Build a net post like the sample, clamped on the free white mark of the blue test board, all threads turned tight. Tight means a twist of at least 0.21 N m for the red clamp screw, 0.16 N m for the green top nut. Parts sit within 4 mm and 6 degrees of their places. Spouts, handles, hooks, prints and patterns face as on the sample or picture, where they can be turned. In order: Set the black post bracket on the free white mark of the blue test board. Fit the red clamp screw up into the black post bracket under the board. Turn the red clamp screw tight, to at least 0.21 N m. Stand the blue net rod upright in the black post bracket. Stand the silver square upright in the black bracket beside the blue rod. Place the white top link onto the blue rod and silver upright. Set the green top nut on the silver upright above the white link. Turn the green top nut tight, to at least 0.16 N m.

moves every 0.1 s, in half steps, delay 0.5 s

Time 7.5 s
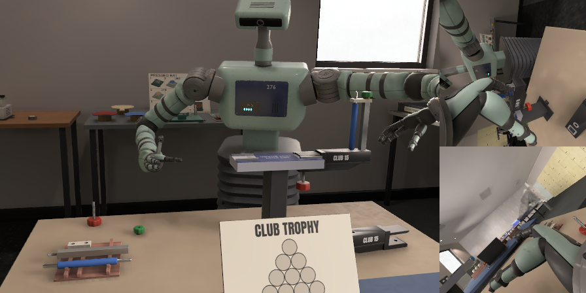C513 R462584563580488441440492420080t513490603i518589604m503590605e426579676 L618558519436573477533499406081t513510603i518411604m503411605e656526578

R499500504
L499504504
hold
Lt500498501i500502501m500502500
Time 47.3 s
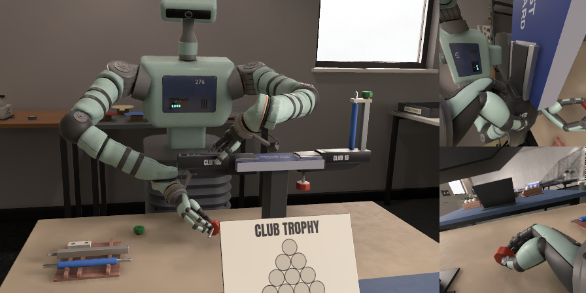C513 R494611511582555483479500402013t512526605i518551606m503553605e399553544 L498569521435575488518500402034t513487605i517441605m503441605e564533565

R453484532510454484500t503513496m500496498
R456486535507454492500
R462490535503456497500
R467494533502456501500
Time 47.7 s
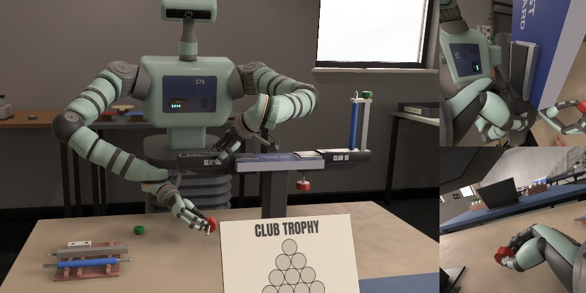C513 R489608512589545497494505400013t512526605i518551606m503553605e389554547 L498569521435575488518500402034t513487605i517441605m503441605e564533565

R468500531499456502500
R474504531496452501500
R479506531492448499500
R486512529489444500500
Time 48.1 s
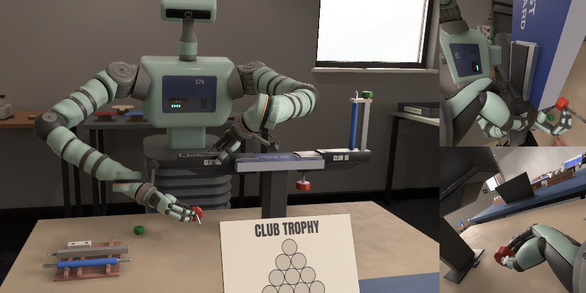C513 R480605520588538529528509404013t513526605i518552606m503552605e374559558 L497569521435575488518500402034t513487605i517441605m503441605e564533565

R493518525489442500500
R500522519489444500500 Lt502465489i500522492
R504522512487452502500
R506518508489466502500
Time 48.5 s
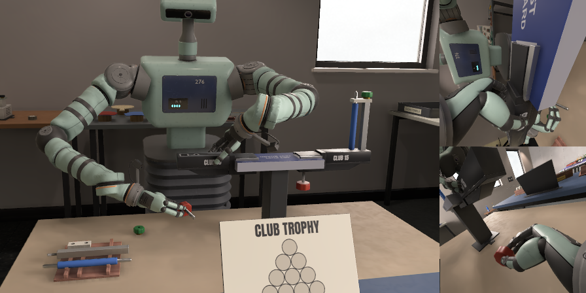C513 R472606527572540557559507420013t514526605i518552606m503552605e373569567 L497569521435575488518500402034t513487605i517441605m503441605e564533565

R506512506493480502500
R504506506497490501500
R503502503t500513496m500497499e511506498
hold
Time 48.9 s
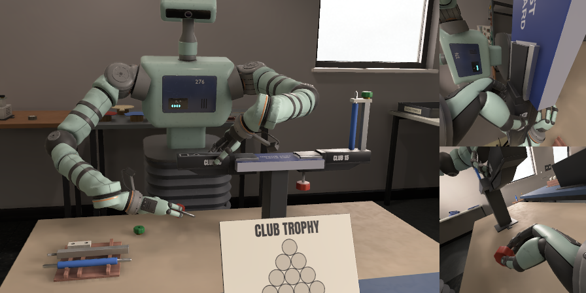C513 R470610531548545575584502446013t514526605i518552606m503552605e380571563 L497569521435575488518500402034t513487605i517441605m503441605e563533565

hold
R501500503
hold
R501502503500498500500
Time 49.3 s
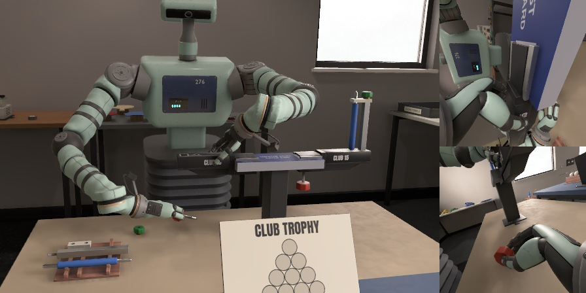C513 R471612532537549579591501458013t513526605i518552606m503552605e387572559 L498569521435575488518500402034t513487605i517441605m503441605e564533565

R501508503501498498500
R501514503501496496500
R501518503501496496500
R501520503501498496500e522514504
R501516503e519516507
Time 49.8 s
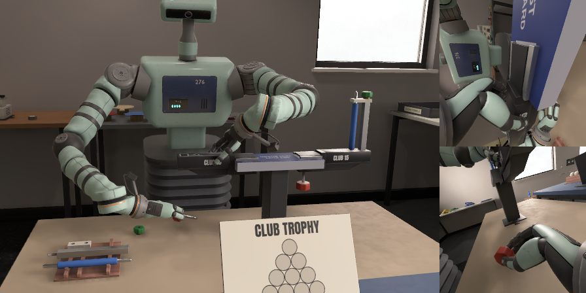C513 R471612532537549579591501458013t513526605i518552606m503552605e388572559 L498569521435575488518500402034t513487605i517441605m503441605e564533565

R501508503e513510505
R501506503e506504500
hold
hold
